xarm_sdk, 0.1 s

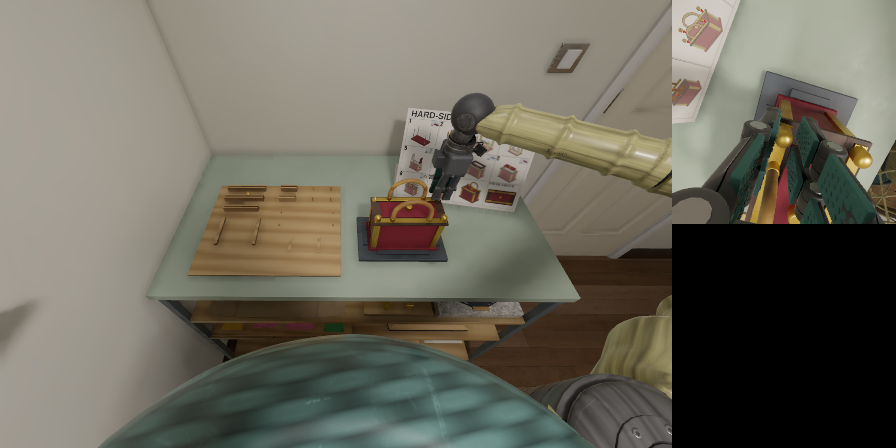R 629 -403 178, 0 0 -100, -98 18 0, 18. Base. Head -10 51. Camera 125 -14 725, 62 -11 -78, -17 -99 0
arm.set_servo_cartesian([629.0, -403.3, 178.4, 179.9, 0.2, -100.3])
arm.set_gripper_position(139)
base.move(0.0, 0.0, 0.0)
head.move(-9.9, 50.9)

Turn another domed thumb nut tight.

arm.set_servo_cartesian([628.8, -401.0, 168.9, 179.9, 0.3, -76.3])
base.move(0.1, 0.1, 0.0)
